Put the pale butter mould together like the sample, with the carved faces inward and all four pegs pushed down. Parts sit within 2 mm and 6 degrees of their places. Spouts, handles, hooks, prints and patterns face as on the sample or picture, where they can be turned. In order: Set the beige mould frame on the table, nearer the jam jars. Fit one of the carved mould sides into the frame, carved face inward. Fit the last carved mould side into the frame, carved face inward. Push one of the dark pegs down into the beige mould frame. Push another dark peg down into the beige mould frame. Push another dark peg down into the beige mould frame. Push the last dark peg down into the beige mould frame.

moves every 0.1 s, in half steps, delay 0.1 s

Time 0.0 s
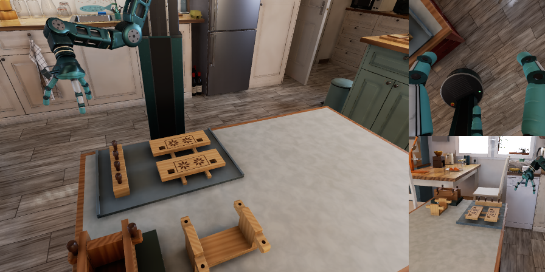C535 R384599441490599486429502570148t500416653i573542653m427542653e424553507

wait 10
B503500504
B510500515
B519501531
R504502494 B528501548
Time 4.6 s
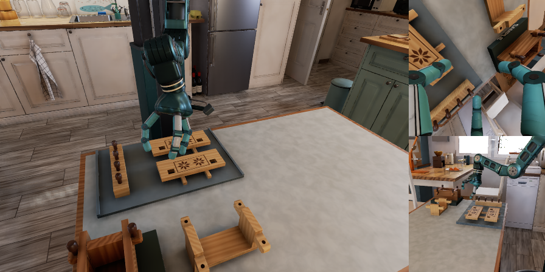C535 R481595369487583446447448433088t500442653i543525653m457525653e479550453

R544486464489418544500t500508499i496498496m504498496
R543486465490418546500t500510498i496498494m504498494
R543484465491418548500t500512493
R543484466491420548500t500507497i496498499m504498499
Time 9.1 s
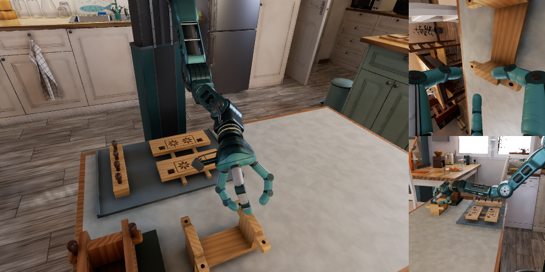C535 R529607334527571434524561575058t500463644i532519643m468519643e497576448

hold
R500512496499502503500
R502524490
R503536489
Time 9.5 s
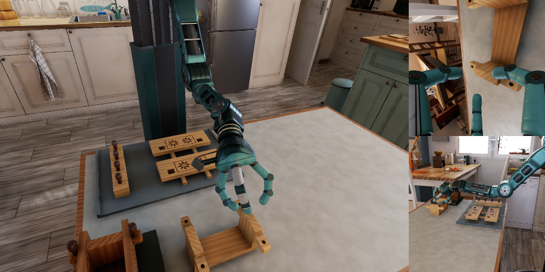C535 R529607334526571434524561575058t500463644i532519643m468519643e497575447

R503546489
R503550489
R505546488
R504538491
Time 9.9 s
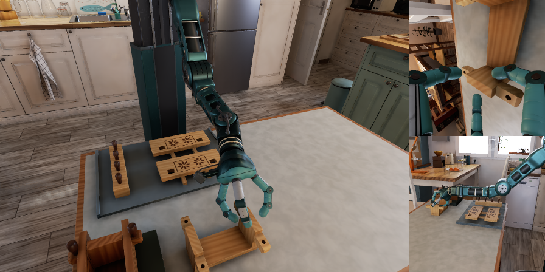C535 R530616331525571434524562575058t500463644i532519643m468519643e498572444

R504526494
R503512496
hold
hold
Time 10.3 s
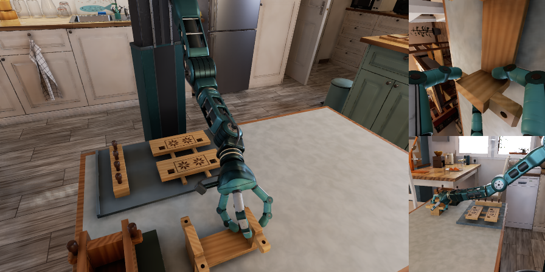C535 R530622330525571434524562575058t500463644i532519643m468519643e500567439

hold
Rt500504495i496497493m504497493
Rt500511493i491495494m509495494
Rt500512494i490494495m510494495
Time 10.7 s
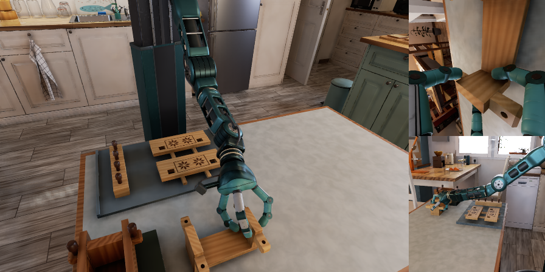C535 R530622330525570434524562575053t500465641i530517640m470517640e500567439

Ri490495498m510494498
Rt500503499i490494499m510494499
Rt500501499i495497499m505497499
Rt500502500i498499500m499500500
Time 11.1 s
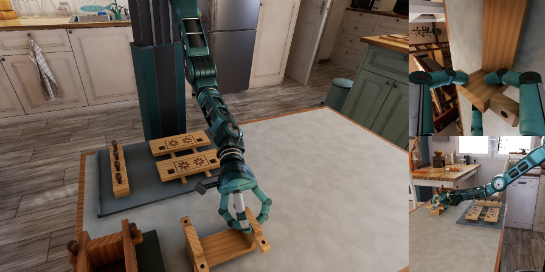C535 R530622330525570434524562575030t500475637i519511637m480511637e500567439

Rt500504500i501500499
Rt500506500
Rm500500499
Rt500505500
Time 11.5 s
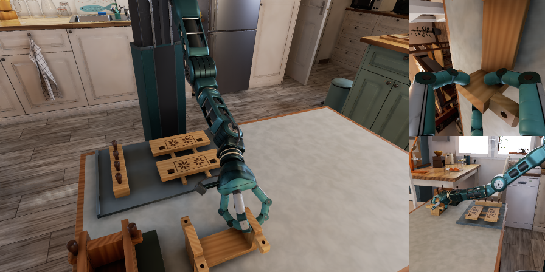C535 R530622330525570434524562575029t500479637i519511636m479512637e500567439

Rt500501499i497498499m504498498
Rt500506495i490494494m511493493
Rt500510492i484491489m518490488
R500496500i487492491m516491489
R500488500t500510493i487492490m518489487
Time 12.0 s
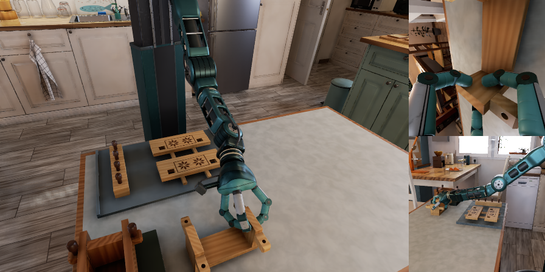C535 R530622330525571434524562575022t500483635i515509634m479512636e500567439

R502476504i488493491m519489487
R507462510i488493490
R522460525499500503500t500510492i486492488m522487484
R542474551t500511491i485491487m524486482
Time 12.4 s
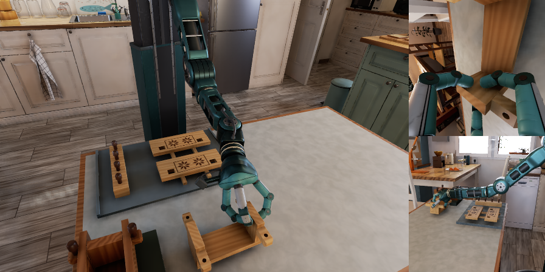C535 R531617331525570434524562575020t500485635i513507634m478513636e499570442

R559492575502502504500i485491486
R568502589505502504500i486492487
R568502593t500508493i488493489m523487483
R565504595504500503500t500507494i490494491m523487484
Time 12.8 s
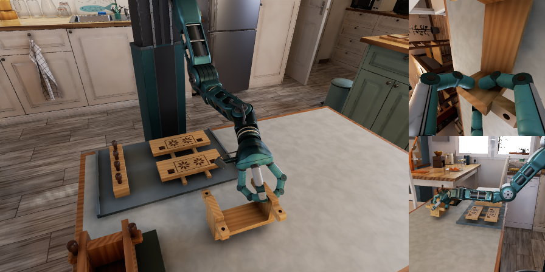C535 R543615346523572435524561576018t500487633i510506632m477513637e502578454

R559502598t500505495i492495493m522487485
R557498599500498504500t500504496i493496495
R557496601i494496495m521488486
R553494603498498505500
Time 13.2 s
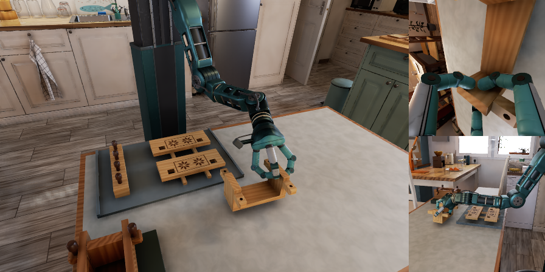C535 R555616366522573436522560577017t500488633i509505631m476514637e504584467

R548494606496498506500t500503497i494497496
R543494606m520488487
R540494608i495497496
R535496608497500499500
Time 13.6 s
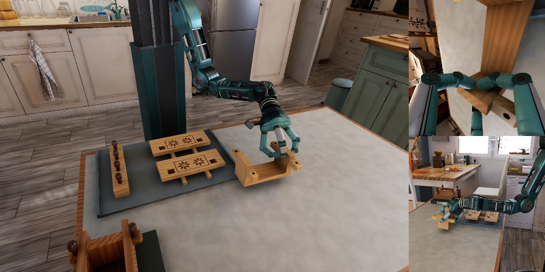C535 R565615388521573435520562576017t500488633i509505631m476514637e504588478

R532498610498500496500
R527500610500500496500
R523504601502500495500
R517514586502500495500
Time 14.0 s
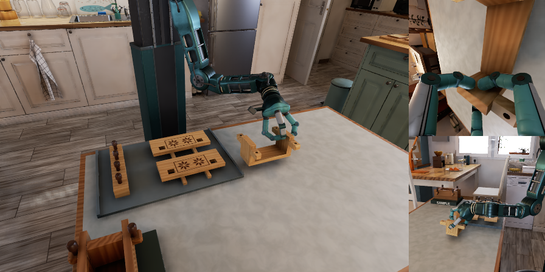C535 R571614411523571434522562575017t500488633i509505631m476514637e502591488

R511522564500500496500
R506528538
R502530517t500502497
R500526504m519489487
